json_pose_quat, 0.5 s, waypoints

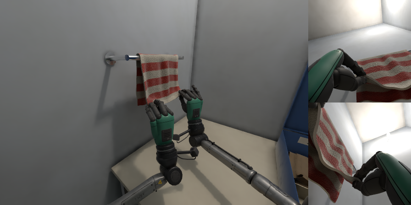R 750 -73 313, 83 36 42, -39 -17 91, 0, tips 15 34 125, 20 50 126, 7 48 126, -12 47 122, -28 88 109. L 606 31 309, 82 39 41, 37 18 -91, 0, tips 17 -37 125, 21 -50 126, 8 -51 127, -12 -47 122, -28 -49 109. Base. Head 5 5. Camera 216 8 459, 94 9 -34, 8 -100 -2
{"right": {"position": [0.750, -0.073, 0.313], "rotation": [0.461, 0.294, 0.450, 0.706], "gripper": 0.000, "thumb": [0.015, 0.034, 0.125], "index": [0.020, 0.050, 0.126], "middle": [0.007, 0.048, 0.126], "ring": [-0.012, 0.047, 0.122], "little": [-0.028, 0.088, 0.109]}, "left": {"position": [0.606, 0.031, 0.309], "rotation": [0.710, -0.459, 0.290, -0.449], "gripper": 0.000, "thumb": [0.017, -0.037, 0.125], "index": [0.021, -0.050, 0.126], "middle": [0.008, -0.051, 0.127], "ring": [-0.012, -0.047, 0.122], "little": [-0.028, -0.049, 0.109]}, "base": [0.000, 0.000, 0.000], "head": [0.087, 0.087]}

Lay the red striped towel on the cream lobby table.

{"right": {"position": [0.745, -0.081, 0.323], "rotation": [0.450, 0.300, 0.462, 0.703], "thumb": [0.020, 0.071, 0.107], "index": [0.018, 0.030, 0.116], "middle": [0.005, 0.037, 0.120], "little": [-0.028, 0.087, 0.110]}, "left": {"position": [0.601, 0.025, 0.319], "rotation": [0.702, -0.471, 0.297, -0.445], "thumb": [0.020, -0.075, 0.106], "index": [0.019, -0.030, 0.116], "middle": [0.005, -0.037, 0.120], "little": [-0.028, -0.048, 0.109]}}
